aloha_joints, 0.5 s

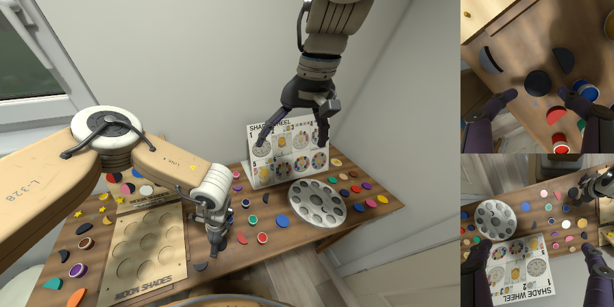R joints 138 8 -111 83 -84 48 69, 385 -141 390, 0 0 -100, 0 100 0, 126, tips 0 -74 146, 0 74 147. L joints 92 -9 -118 99 -62 -3 5, 278 39 50, 0 0 -100, 98 -22 0, 57, tips 0 37 146, 0 -37 147. Torso joints 567. Base. Camera 101 0 621, 72 1 -69, 1 -100 0
[1.601, -0.155, -2.068, 1.733, -1.077, -0.061, 0.079, 0.45, 0.000, 0.037, 0.146, 0.000, -0.037, 0.147, 2.402, 0.133, -1.945, 1.452, -1.466, 0.831, 1.203, 1.00, 0.000, -0.074, 0.146, 0.000, 0.074, 0.147, 0.567, 0.000, 0.000, 0.000]

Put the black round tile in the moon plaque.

[1.524, -0.177, -2.122, 1.649, -1.038, -0.099, 0.026, 0.38, 0.000, 0.033, 0.146, 0.000, -0.032, 0.147, 2.402, 0.134, -1.945, 1.452, -1.466, 0.831, 1.204, 1.00, 0.000, -0.074, 0.146, 0.000, 0.074, 0.147, 0.567, 0.000, 0.000, 0.000]
